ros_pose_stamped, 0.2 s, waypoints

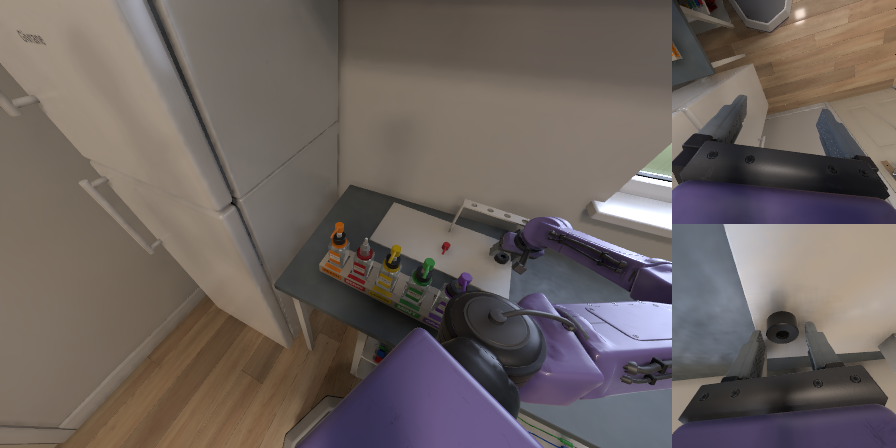R 123 -776 31, 19 -33 -93, 87 50 0, 54. L 379 249 533, 0 0 -100, 0 100 0, 94. Base. Head -38 46. Camera 114 -50 649, 55 -43 -72, -61 -79 0
right_pose: {position: {x: 0.1229, y: -0.7762, z: 0.0305}, orientation: {x: 0.492, y: 0.849, z: -0.096, w: 0.166}}
right_gripper: {position: 0.0545}
left_pose: {position: {x: 0.3791, y: 0.2490, z: 0.5333}, orientation: {x: 0.000, y: 1.000, z: 0.001, w: 0.000}}
left_gripper: {position: 0.0940}
base: {forward: 0.0000, left: 0.0000, turn_left: 0.000}
head: {pan: -0.661, tilt: 0.804}

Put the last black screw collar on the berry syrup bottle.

right_pose: {position: {x: 0.1223, y: -0.7756, z: 0.0269}, orientation: {x: 0.492, y: 0.849, z: -0.096, w: 0.166}}
left_pose: {position: {x: 0.3790, y: 0.2496, z: 0.5332}, orientation: {x: 0.000, y: 1.000, z: 0.000, w: 0.000}}
